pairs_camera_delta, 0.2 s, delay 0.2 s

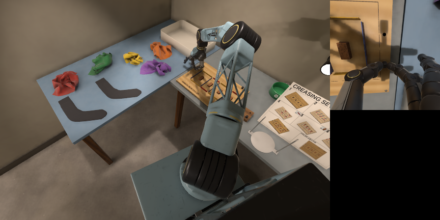R 247 -348 1286, -3 51 86, -62 -69 38, 8, tips 0 -17 175, 30 95 176, 0 14 178, -30 94 176. Base. Head -25 56. Camera 922, 0 -56 -83

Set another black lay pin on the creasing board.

position x=-1 y=+8 z=+11 rotation rx=-0.1 ry=+0.0 rz=+0.0 grip=-8 thumb thumb_x=+0 thumb_y=+22 thumb_z=-10 index index_x=+0 index_y=+0 index_z=+0 middle middle_x=+0 middle_y=-34 middle_z=-19 ring ring_x=+0 ring_y=+0 ring_z=+1 | base forward=+0 left=+0 turn_left=+0.0
